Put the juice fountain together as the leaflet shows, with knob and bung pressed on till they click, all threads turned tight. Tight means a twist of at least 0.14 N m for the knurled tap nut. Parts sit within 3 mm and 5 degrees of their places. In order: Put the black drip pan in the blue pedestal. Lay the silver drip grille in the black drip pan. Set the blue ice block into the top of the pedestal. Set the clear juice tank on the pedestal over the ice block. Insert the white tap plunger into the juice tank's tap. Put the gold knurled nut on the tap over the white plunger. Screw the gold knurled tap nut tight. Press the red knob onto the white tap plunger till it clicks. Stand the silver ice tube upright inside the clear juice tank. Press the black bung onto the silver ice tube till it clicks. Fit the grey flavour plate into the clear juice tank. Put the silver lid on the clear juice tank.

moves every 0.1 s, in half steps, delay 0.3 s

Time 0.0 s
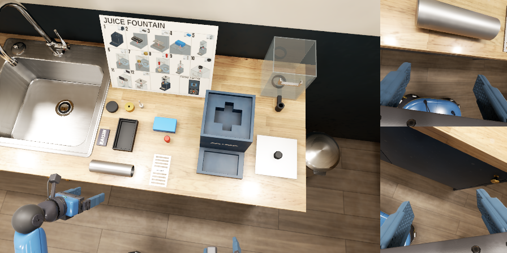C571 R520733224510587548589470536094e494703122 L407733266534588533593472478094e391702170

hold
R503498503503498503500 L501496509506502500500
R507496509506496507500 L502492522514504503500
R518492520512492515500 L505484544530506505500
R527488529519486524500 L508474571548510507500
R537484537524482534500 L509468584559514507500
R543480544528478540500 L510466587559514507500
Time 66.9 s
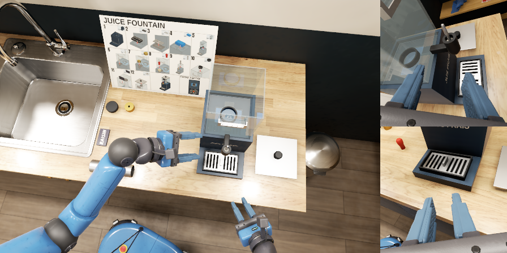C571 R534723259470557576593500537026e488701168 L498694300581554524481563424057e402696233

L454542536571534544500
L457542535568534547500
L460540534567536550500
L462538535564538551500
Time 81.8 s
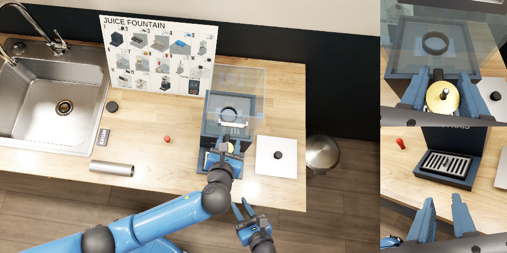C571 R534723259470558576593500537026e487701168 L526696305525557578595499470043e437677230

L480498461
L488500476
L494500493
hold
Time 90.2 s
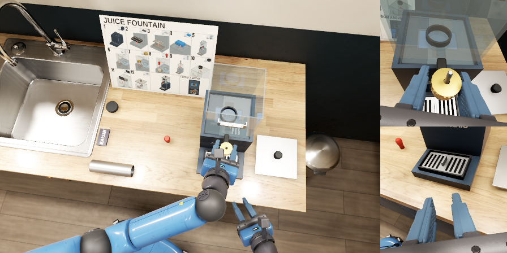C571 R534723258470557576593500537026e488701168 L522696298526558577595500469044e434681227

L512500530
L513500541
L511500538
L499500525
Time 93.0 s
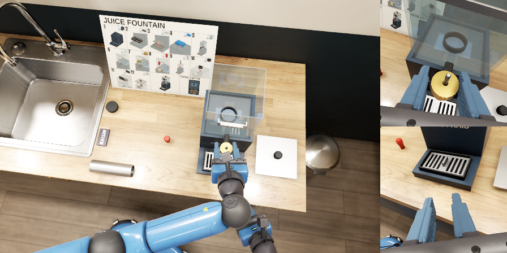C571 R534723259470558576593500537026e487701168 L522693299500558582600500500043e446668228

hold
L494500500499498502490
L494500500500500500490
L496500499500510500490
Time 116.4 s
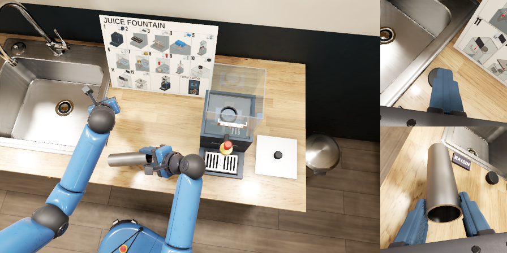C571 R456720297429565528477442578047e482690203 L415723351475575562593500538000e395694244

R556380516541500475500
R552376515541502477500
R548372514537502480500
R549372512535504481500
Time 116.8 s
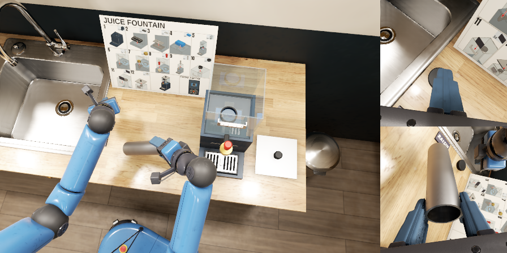C571 R472694302445567551453426548047e486689203 L415723351475574562593500538000e395694244

R550372508536504479500
R551374506534504476500
R553374507531506473500
R555376506529506468500
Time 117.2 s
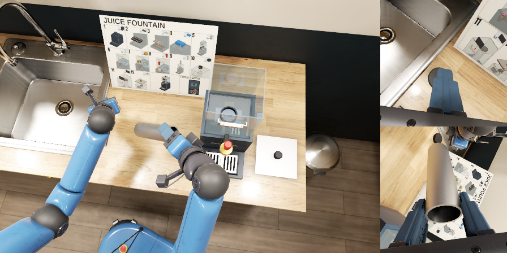C571 R483666305457558569441424527047e490685208 L415723351475574562593500538000e395694244

R566382505527506461500
R574390506521506455500
R582404509513506447500
R585424512504506442500
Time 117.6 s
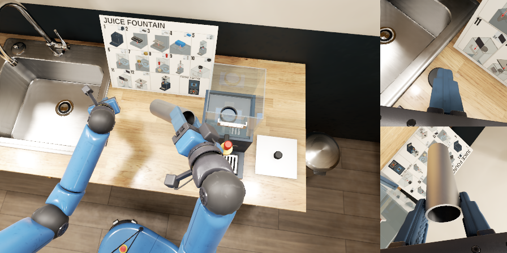C571 R496639306472548583425435513047e497676217 L415723351475574562593500538000e395694244

R582458520492504442500
R575492528480502446500
R557534536468498460500
R540570542460496477500
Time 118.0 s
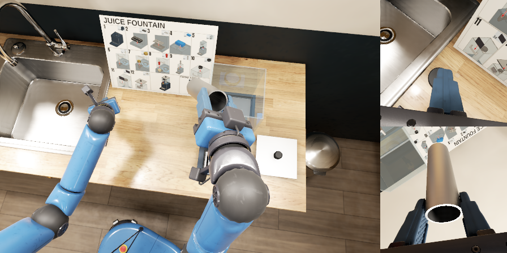C571 R512621308493548588407464512047e502665225 L415723351475574562593500538000e395694244

R522596544459498491500
R509608544461500501500
R504602540464500504500
R501592537468500505500
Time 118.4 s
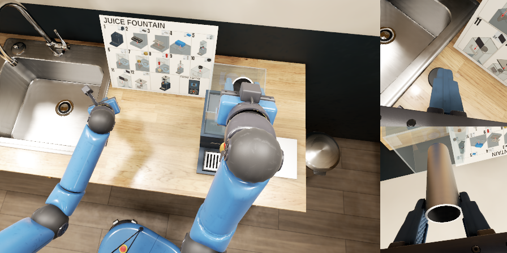C571 R526629317510569572401499514047e502654232 L415723351475574562593500538000e395694244

R502582530472500507500
R502574524477500504500
R500564517484500503500
R496554511490500503500
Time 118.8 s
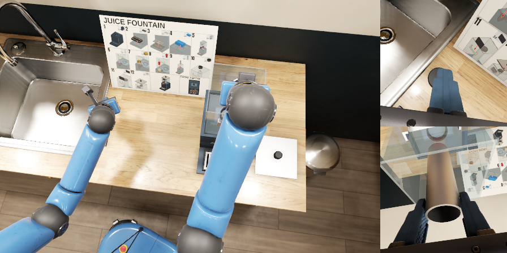C571 R527648325508584554401501514047e501649235 L415723351475574562593500538000e395694244

R496538505495500502500
R498522499
R499510497
hold
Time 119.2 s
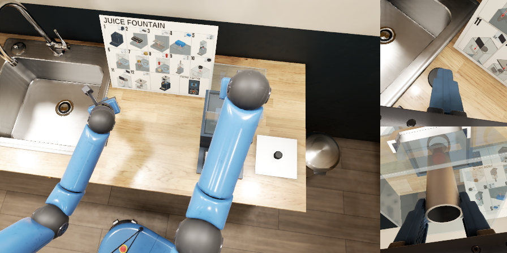C571 R528664330506590542401500514047e500645237 L415723351475575562593500538000e395694244

hold
hold
R498498499
R498502499
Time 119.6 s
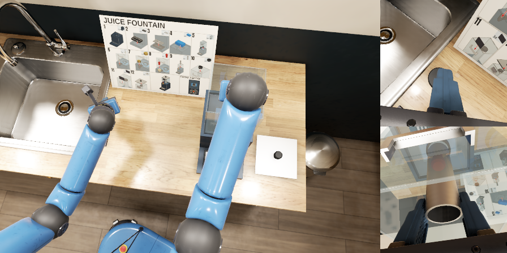C571 R528666330506591542401500514047e500646237 L415723351475574562593500538000e395694244

R498506499
R499510497
R499510497
R499508497
R498508499
R500510500
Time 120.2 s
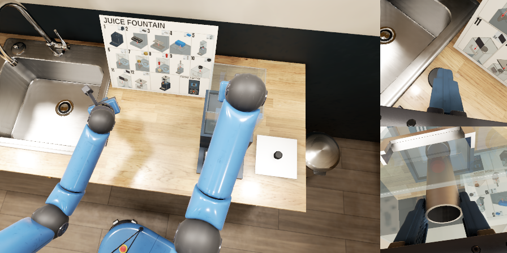C571 R527668330506591542401500514047e500647236 L415723351475575562593500538000e395694244

R501510498
R499508497
hold
hold
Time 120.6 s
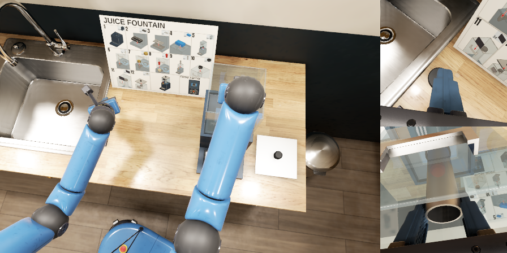C571 R527670330506591542401500514047e500649236 L415723351475575562593500538000e395694244

R500502500500500500517
hold
hold
hold
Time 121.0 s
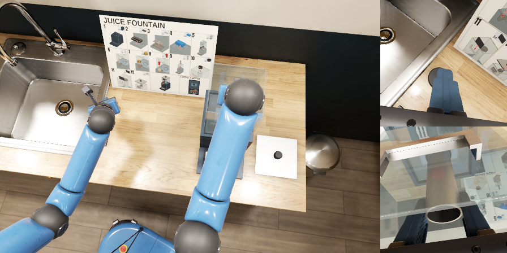C571 R527671330506590542401500514047e500649235 L415723351475574562593500538000e395694244

R500498500
hold
hold
hold
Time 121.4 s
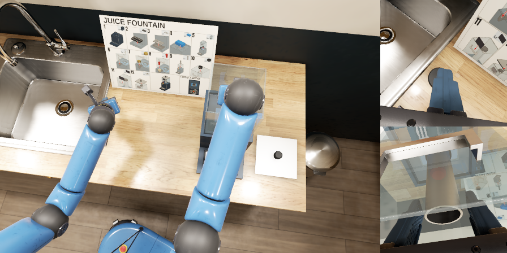C571 R527671330506591542401500514064e500649235 L415723351475575562593500538000e395694244

R500492500 L500510500500500500540
R500482500 L500522500500500500540
R500468500 L499532497500500500540
R501454498 L499536497500500500540
R503442499501500498500 L499532497500500500540
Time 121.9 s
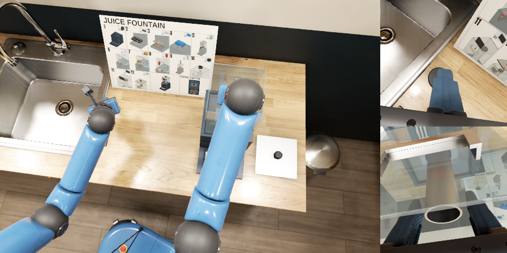C571 R527670330506591542401500514064e500649236 L415724351475574562593500538000e395694244

R508434501505498493500 L499524497500500500540
R523426500513490481500 L501514498502500501532
R539420498523484468500 L500504500
R557424489528478448500 L500498500500500500500
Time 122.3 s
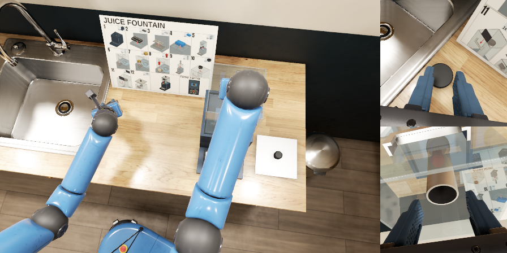C571 R528659330507590543401501514064e501643238 L415731351475575562593500538045e395694243

R568432476529472434500
R569456457520472424500
R566482441510474421500
R561512429498478420500
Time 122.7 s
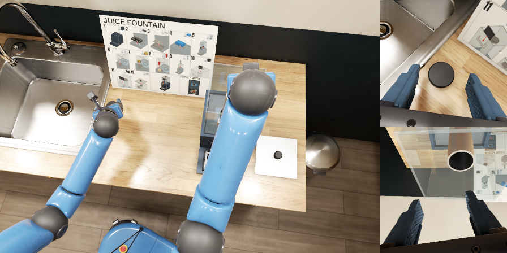C571 R538643329525576560404529503064e502650234 L415733351475574562593500538070e395694243

R556538418485482420500
R548564417473484424500
R541582419464486429500
R534596425456486435500
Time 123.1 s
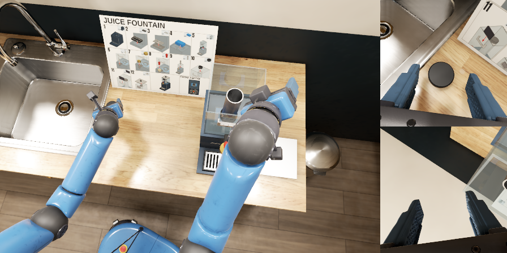C571 R552641315550551570438578488064e500671220 L415733351475574562593500538070e395694243

R529604434448486438500
R525610443442486442500
R522614453438484447500
R518620464435480452500
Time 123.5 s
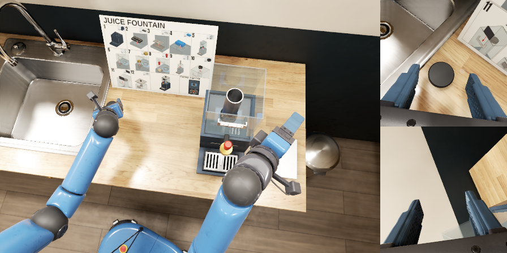C571 R560660298566539565487590459064e494688202 L415732351475574562593500538070e395694243

R514624473435480457500
R511624483437478462500
R508624490437478468500
R505616498444480477500
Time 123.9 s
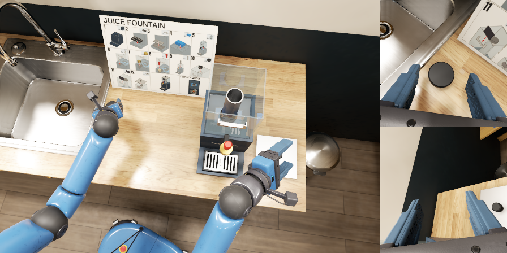C571 R565682289572539557522564427064e490694192 L415732351475574562593500538070e395694243

R501604503452482484500
R501576503467486490500
R499546502481492495500
R500520500
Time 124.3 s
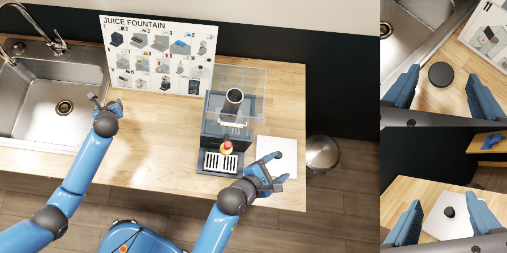C571 R567712287574546548548513413064e488696188 L415733351475574562593500538070e395694243

R498504499497500501500
hold
R500498500
L500502500
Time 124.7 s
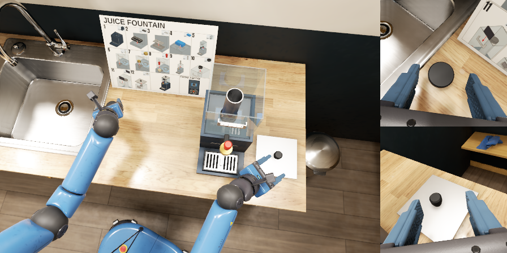C571 R567721288574550546553500415064e488696189 L415733351475574562593500538070e395694243

L498508506
L493514512
L490522522
L488530526
